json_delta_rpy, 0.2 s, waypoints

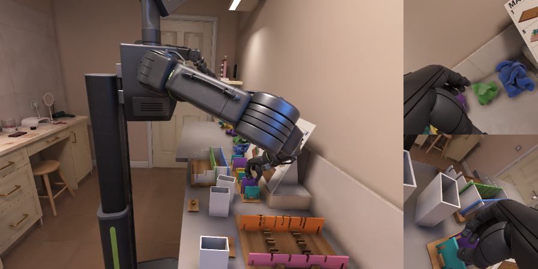R 418 -162 116, 7 12 -99, -38 92 9, 13, tips 12 26 105, 20 52 105, 5 52 105, -8 34 55, -18 33 50. L 388 416 417, 0 0 -100, -100 0 0, 81, tips 13 10 103, 18 -89 104, 3 -89 105, -11 -90 102, -24 -88 86. Base. Camera 56 -761 497, 23 93 -30, 97 -23 4

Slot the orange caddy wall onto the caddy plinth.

{"right": {"position": {"x": 13.8, "y": -51.9, "z": -7.5}, "rotation": {"roll": 0.3, "pitch": -1.3, "yaw": -11.5}, "thumb": {"thumb_x": 0.2, "thumb_y": -0.2, "thumb_z": -0.7}, "index": {"index_x": 0.7, "index_y": -0.4, "index_z": 0.0}, "middle": {"middle_x": 0.1, "middle_y": -0.2, "middle_z": 0.0}, "ring": {"ring_x": 0.0, "ring_y": -0.1, "ring_z": 0.0}, "little": {"little_x": 0.1, "little_y": 0.0, "little_z": 0.1}}, "left": {"position": {"x": -0.1, "y": -0.3, "z": 0.1}}}
